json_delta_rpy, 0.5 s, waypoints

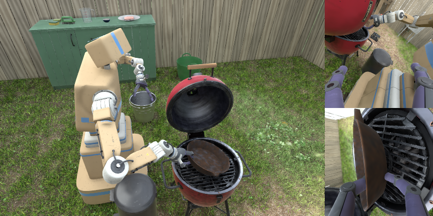R 489 -381 546, 72 12 -69, -68 -12 -73, 9, tips 0 -7 144, 0 19 146. L 276 81 688, 3 -92 -40, -80 -26 54, 126, tips 0 75 146, 0 -74 147. Camera 219 -1079 1478, 13 78 -61, 99 -16 -1

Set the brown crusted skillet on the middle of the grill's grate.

{"right": {"position": {"x": 3.7, "y": 4.1, "z": -22.1}, "rotation": {"roll": -0.4, "pitch": 5.5, "yaw": 0.3}, "grip": 0.00, "thumb": {"thumb_x": 0.0, "thumb_y": 17.0, "thumb_z": -9.8}, "index": {"index_x": 0.0, "index_y": -39.3, "index_z": -18.4}}, "left": {"position": {"x": -0.3, "y": 0.1, "z": -0.2}}}
